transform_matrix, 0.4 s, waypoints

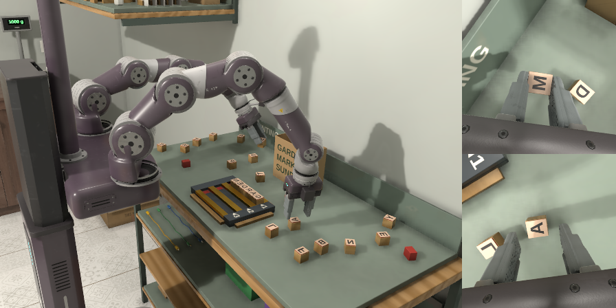R 477 -354 878, 5 17 -98, 96 -29 -1, 52. L 698 134 895, 36 -39 -85, -89 -43 -18, 29. Base. Camera -264 -1144 1526, 50 77 -40, 84 -53 2
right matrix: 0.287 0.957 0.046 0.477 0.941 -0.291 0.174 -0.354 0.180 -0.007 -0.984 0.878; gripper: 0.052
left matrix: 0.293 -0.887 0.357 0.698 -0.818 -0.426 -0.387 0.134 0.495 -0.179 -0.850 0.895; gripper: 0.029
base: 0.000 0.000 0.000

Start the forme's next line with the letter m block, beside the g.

right matrix: 0.287 0.957 0.046 0.477 0.941 -0.291 0.175 -0.355 0.181 -0.007 -0.983 0.878
left matrix: 0.210 -0.948 0.239 0.597 -0.857 -0.296 -0.422 0.039 0.471 -0.116 -0.875 0.926; gripper: 0.000
